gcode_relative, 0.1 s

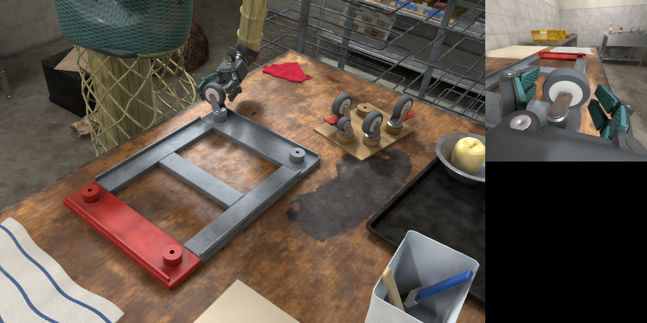R 481 -247 107, 6 -98 -19, -96 0 -30, 95. Base. Camera 1150 -1323 876, -36 69 -63, 87 49 4

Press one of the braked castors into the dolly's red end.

G91 G1 X-0.1 Y7.1 Z4.6 A0.5 B0.0 C0.0 S94.8
